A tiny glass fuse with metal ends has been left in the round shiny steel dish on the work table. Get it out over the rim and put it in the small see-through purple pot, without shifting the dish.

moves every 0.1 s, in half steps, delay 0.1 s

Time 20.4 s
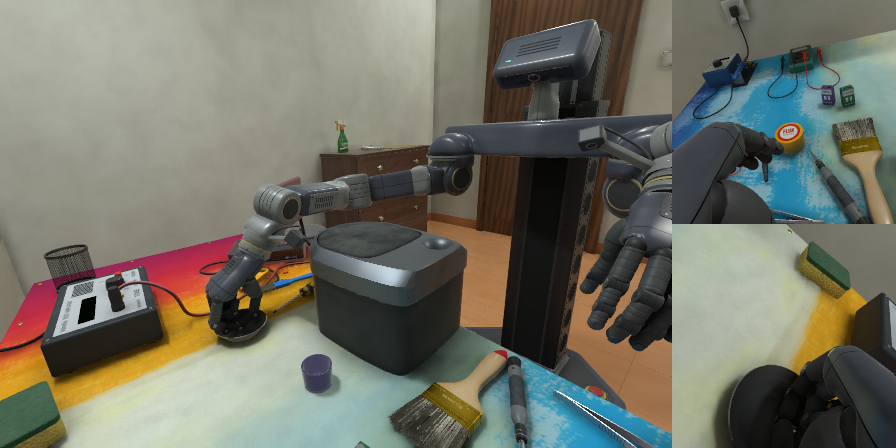C517 R452582374500600500422500438000t518539606i519555607m506544569r490540561l479539555e510540458 L571551330462592509553513584096t515512623i521394624m504394625r487393622l472396602e665555328

R500478503m500500497l501501498
R502470501t500502499i500498499m500500497r500501498l500501498
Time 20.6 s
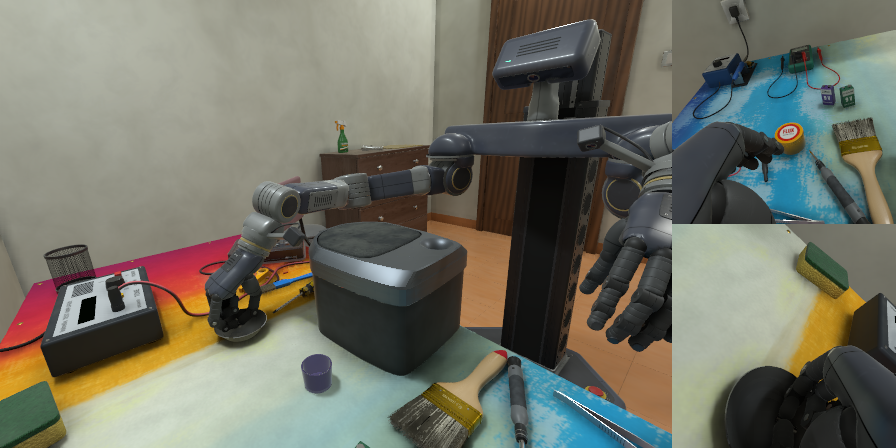C517 R452580374500600500422500438000t518539606i519555607m506544567r491540560l479539554e510539458 L571551330462592509553513584096t515512623i521394624m504394625r487393622l472396602e665555328

R502464501i500499500m500501499
R502462501m500500501r499501500l500501500
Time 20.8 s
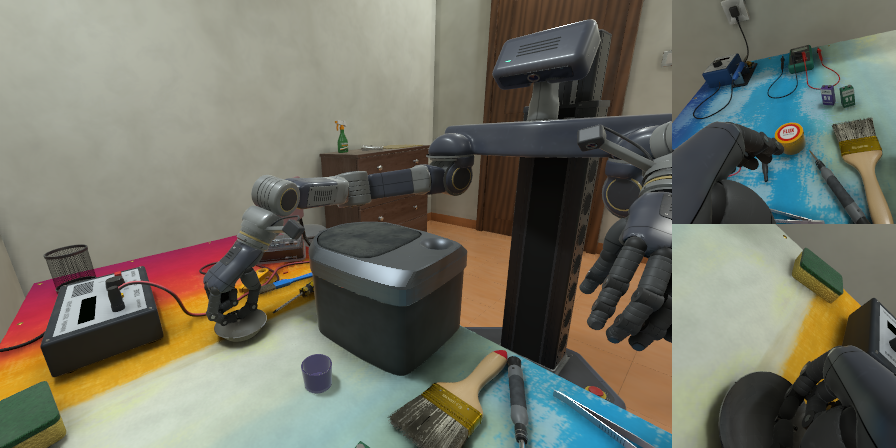C517 R452576374500600500422500437000t518539606i519555608m506544566r491541559l479540553e511537458 L571551330462592509553513584096t515512623i521394624m504394625r487393622l472396602e665555328

R500464503r499501501l500500501
R500478503i500498499
